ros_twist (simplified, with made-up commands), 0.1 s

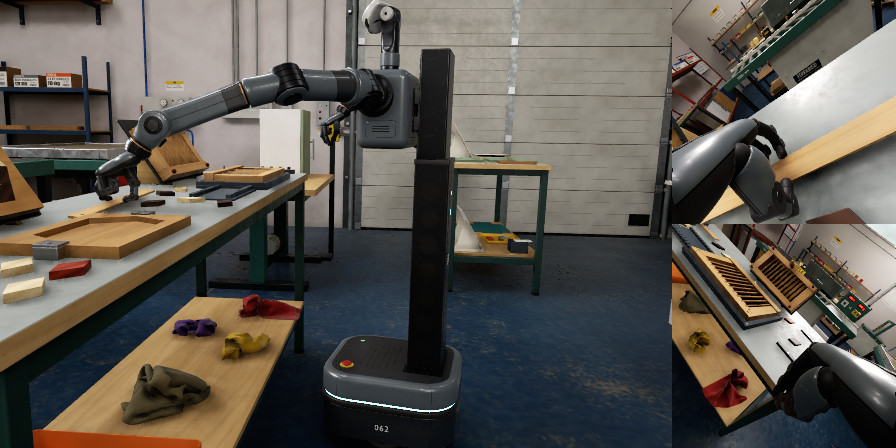R 397 -483 995, 1 1 -100, 87 49 1, 0, tips 17 41 123, 24 52 125, 6 50 124, -13 41 61. L 595 708 861, 0 0 -100, -92 -39 0, 15, tips 18 -24 108, 26 -66 109, 6 -44 68, -13 -40 61. Base. Camera -316 1898 1051, 27 -95 -17, -96 -28 2

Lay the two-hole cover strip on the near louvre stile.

right_twist: {linear: {x: 0.000, y: 0.000, z: 0.000}, angular: {x: 0.00, y: 0.00, z: 0.00}}
right_gripper: {position: 0.000}
right_thumb: {thumb_x: 0.000, thumb_y: 0.000, thumb_z: 0.000}
right_index: {index_x: 0.000, index_y: 0.000, index_z: 0.000}
right_middle: {middle_x: 0.000, middle_y: 0.000, middle_z: 0.000}
right_ring: {ring_x: 0.000, ring_y: 0.000, ring_z: 0.000}
left_twist: {linear: {x: -0.001, y: -0.006, z: 0.117}, angular: {x: 0.00, y: 0.00, z: 0.00}}
left_gripper: {position: 0.000}
left_thumb: {thumb_x: 0.000, thumb_y: 0.000, thumb_z: 0.000}
left_index: {index_x: 0.000, index_y: 0.000, index_z: 0.000}
left_middle: {middle_x: 0.000, middle_y: 0.000, middle_z: -0.014}
left_ring: {ring_x: 0.000, ring_y: 0.000, ring_z: 0.000}
cmd_vel: {linear: {x: 0.000, y: 0.000}, angular: {z: 0.00}}
